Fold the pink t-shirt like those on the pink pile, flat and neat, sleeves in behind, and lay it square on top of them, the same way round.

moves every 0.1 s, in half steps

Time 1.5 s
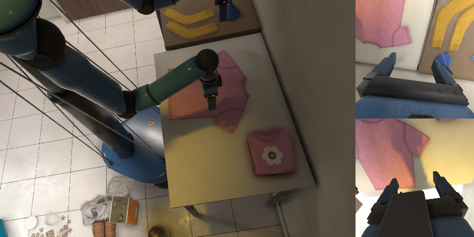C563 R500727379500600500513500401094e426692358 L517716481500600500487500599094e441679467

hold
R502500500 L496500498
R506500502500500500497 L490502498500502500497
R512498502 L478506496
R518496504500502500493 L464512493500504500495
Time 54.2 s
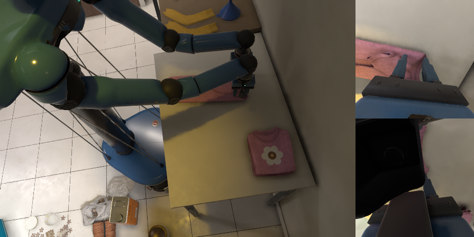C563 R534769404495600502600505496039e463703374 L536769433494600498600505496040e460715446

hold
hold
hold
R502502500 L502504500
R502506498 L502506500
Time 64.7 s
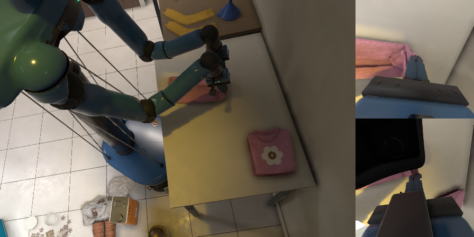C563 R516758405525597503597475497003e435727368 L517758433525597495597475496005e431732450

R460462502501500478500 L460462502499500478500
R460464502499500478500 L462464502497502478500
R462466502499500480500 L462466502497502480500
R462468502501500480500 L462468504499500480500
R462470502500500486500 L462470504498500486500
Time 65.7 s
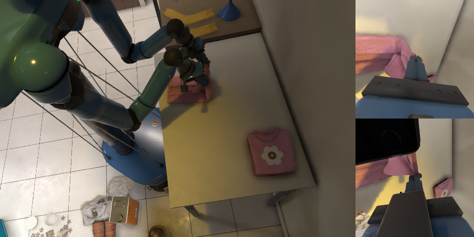C563 R496742406547588504588453497003e416734363 L497742434547588493588453496004e407738454

R490496499 L490496501
hold
L498500500
R500500500
hold
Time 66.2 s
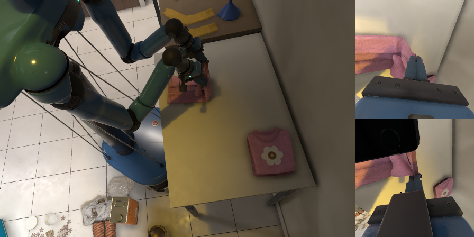C563 R495742406547588504588453497003e415735363 L496742434547588493588453496004e407738454

hold
hold
hold
hold
R500500500500500498500
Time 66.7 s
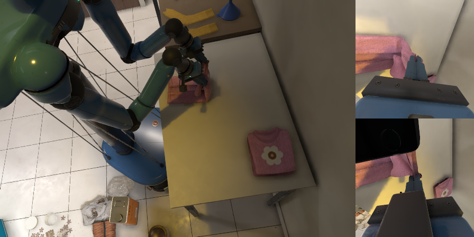C563 R495742406547588504588453497003e415735363 L496742434546588493588453496004e407738454

hold
hold
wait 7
R498500500 L496500501
R492502499 L492502501498500500500
R486504500 L486504500
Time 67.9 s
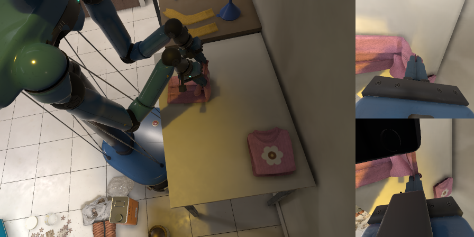C563 R494742406547588504588453497003e414735362 L495742434546588492588453496004e406738454

R478508501502500500500 L478508501
R470512500 L472514502
R464518501 L466520501
R462524502 L462522502498502500500
R462526502502498500500 L460526502
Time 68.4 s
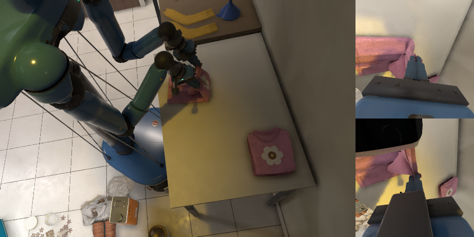C563 R486746406547588505588453496003e407737358 L487746435546588491588453496004e395738457

R462528502 L460530502
R462532502 L462530502
R462532502 L462530502
R460532502 L460532502498500500500
R460534502502500500500 L460534504
